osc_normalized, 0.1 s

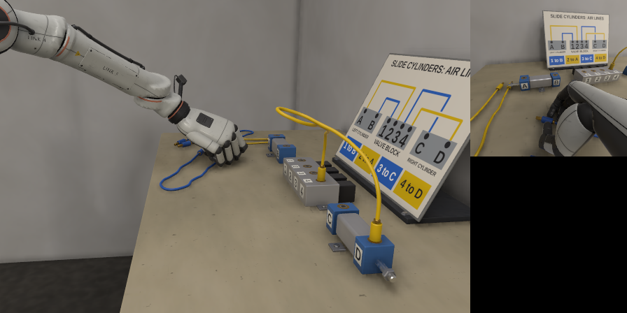R 791 495 -2, 32 44 -84, 80 -59 0, 1, tips 25 49 154, 26 82 156, 9 61 105, -14 57 93, -30 56 84. Base. Camera 533 -594 332, 24 93 -28, 97 -25 0

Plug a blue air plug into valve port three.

[0.000, 0.000, 0.000, 0.000, 0.000, 0.000, 1.00, 0.000, 0.000, 0.000, 0.002, -0.008, -0.007, 0.000, 0.000, 0.000, 0.000, 0.000, 0.000, 0.000, 0.006, -0.002, 0.000, 0.000, 0.000]
